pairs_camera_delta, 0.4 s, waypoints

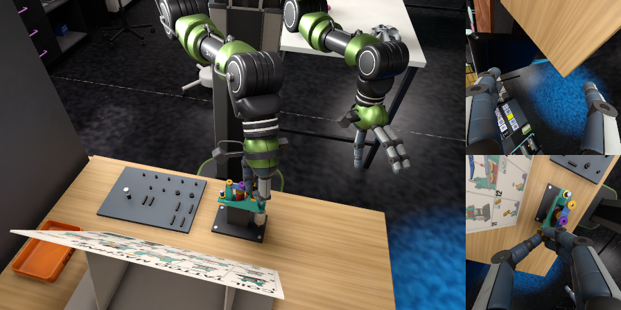R 47 69 618, -2 66 75, -24 -73 64, 1, tips 0 -10 145, 12 7 146, -12 8 146. L 339 21 713, 20 98 6, -21 -1 98, 126, tips 0 75 145, 12 -74 147, -12 -74 147. Base. Camera 1533, 1 -69 -72

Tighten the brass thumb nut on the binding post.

R: position x=-1 y=-1 z=+0 rotation rx=-0.1 ry=+18.4 rz=+19.1 grip=-1 thumb thumb_x=+0 thumb_y=+9 thumb_z=-4 index index_x=+0 index_y=-6 index_z=-3 middle middle_x=+0 middle_y=-7 middle_z=-3 | L: position x=+0 y=+0 z=+0 rotation rx=+0.1 ry=+0.2 rz=+0.0 index index_x=+0 index_y=+0 index_z=+0 middle middle_x=+0 middle_y=+0 middle_z=+0 | base forward=+0 left=+0 turn_left=+0.0
